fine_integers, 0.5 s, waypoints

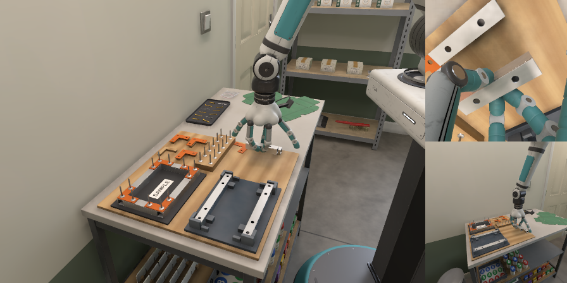R 465 -60 64, 0 -1 -100, 38 92 -1, 16, tips 0 -18 146, 100 -32 139, 8 13 146, -8 13 146, -100 -32 139. Base. Camera 576 779 560, 4 -87 -50, -100 -3 -3
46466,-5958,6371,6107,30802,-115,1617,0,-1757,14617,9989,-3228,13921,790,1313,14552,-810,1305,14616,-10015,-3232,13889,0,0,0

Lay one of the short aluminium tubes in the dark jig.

49964,3976,8058,5959,30485,-1556,115,0,-281,13796,8911,-2916,14543,498,226,13980,-410,105,13915,-8933,-2859,14529,-31,-16,0
